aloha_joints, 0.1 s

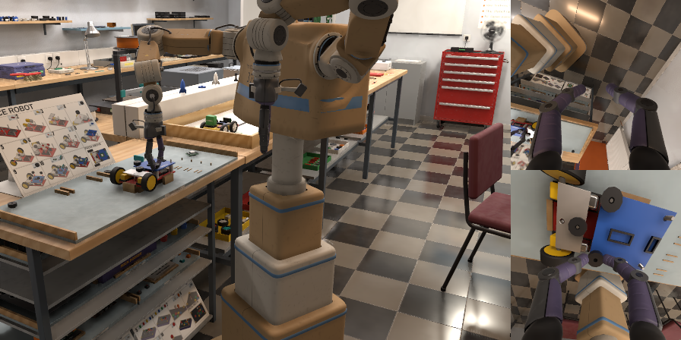R joints 94 45 -116 116 -67 -8 -62, 323 -304 88, 0 0 -100, -77 -64 0, 18, tips 0 -18 145, 0 17 146. L joints 140 46 -122 128 -75 29 37, 308 308 301, 0 -1 -100, 63 78 0, 31, tips 0 24 146, 0 -23 147. Torso joints 609. Base. Camera 907 1163 588, -53 -79 -32, -83 55 2
[2.437, 0.809, -2.122, 2.226, -1.310, 0.513, 0.648, 0.24, 0.000, 0.024, 0.146, 0.000, -0.023, 0.147, 1.642, 0.792, -2.033, 2.019, -1.174, -0.136, -1.078, 0.14, 0.000, -0.018, 0.145, 0.000, 0.017, 0.146, 0.609, 0.000, 0.000, 0.000]

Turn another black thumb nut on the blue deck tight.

[2.441, 0.808, -2.121, 2.223, -1.313, 0.519, 0.646, 0.25, 0.000, 0.024, 0.146, 0.000, -0.024, 0.147, 1.634, 0.798, -2.011, 2.020, -1.192, -0.132, -0.591, 0.03, 0.000, -0.006, 0.140, 0.000, -0.002, 0.138, 0.607, 0.000, 0.000, 0.000]
